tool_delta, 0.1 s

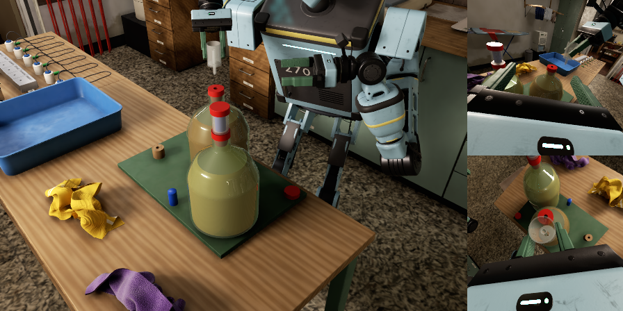R -63 460 1077, 5 77 -63, -100 0 -8, 38. L 127 462 963, -99 7 8, 8 6 99, 110. Base. Camera 837, -1 60 80, 100 2 0

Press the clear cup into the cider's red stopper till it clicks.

R529499526500500500462 L499499499500500500500 B500500500
